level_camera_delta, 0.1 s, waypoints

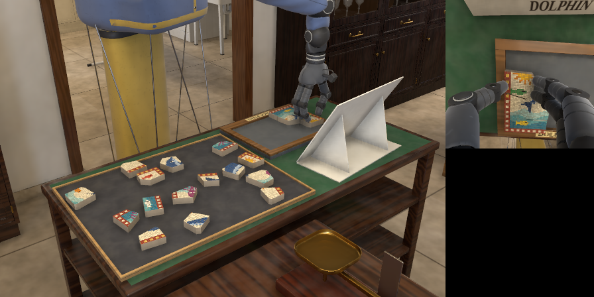R 287 657 1525, 0 100 0, -79 0 -61, 44, tips 0 -34 177, 15 33 178, -15 33 178. Camera 710, -1 46 89, 100 2 0

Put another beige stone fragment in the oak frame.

R499499499500502500503t500498500i500501500m500501500
